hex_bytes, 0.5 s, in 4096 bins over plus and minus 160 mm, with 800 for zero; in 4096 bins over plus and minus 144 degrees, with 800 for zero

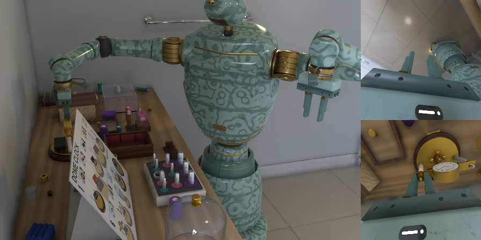R -441 626 1386, 1 100 0, 27 0 -96, 17. L 405 458 1047, -1 100 -1, -70 0 71, 34. Base. Camera 1493, 1 42 91, 100 -1 0

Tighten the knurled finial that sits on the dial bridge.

7FA7F88018007FAB7AFFF800800800800800800B18800800800
